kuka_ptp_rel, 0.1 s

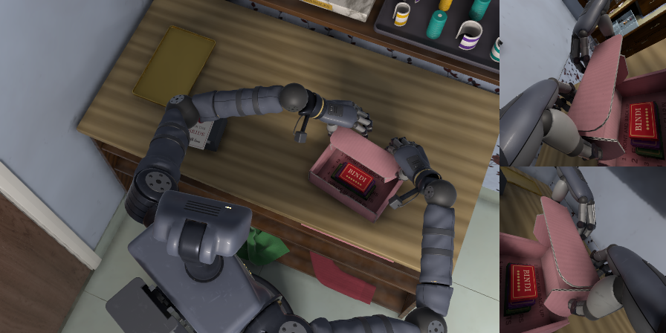R joints 68 35 -64 81 99 -51 -35, 626 -65 178, 12 28 -95, 36 88 30, 51, tips 15 19 125, 20 84 126, 4 87 125, -13 89 121, -28 91 108. L joints 55 38 -50 100 65 -54 -1, 602 78 178, 20 -23 -95, -63 71 -30, 75, tips 14 2 125, 21 -86 126, 4 -90 125, -12 -87 121, -27 -88 109. Torso joints 666. Base. Camera -53 -334 1749, 23 31 -92, 74 -67 -4

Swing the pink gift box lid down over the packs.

R: PTP_REL {A1 -2.37, A2 0.87, A3 1.37, A4 0.53, A5 3.45, A6 0.37, A7 -4.74}
R: GRIP(31.7)
R: SET_index({index_x 0.2, index_y -2.3, index_z -0.3})
R: SET_middle({middle_x 0.0, middle_y -3.2, middle_z -0.1})
R: SET_ring({ring_x 0.0, ring_y -5.1, ring_z 0.0})
R: SET_little({little_x 0.0, little_y -4.3, little_z -0.2})
L: PTP_REL {A1 -2.38, A2 1.24, A3 0.56, A4 1.07, A5 2.49, A6 3.29, A7 -3.75}
L: GRIP(48.8)
L: SET_thumb({thumb_x 0.2, thumb_y -2.6, thumb_z -0.3})
L: SET_index({index_x 0.0, index_y 1.6, index_z 0.0})
L: SET_middle({middle_x 0.0, middle_y 1.0, middle_z -0.3})
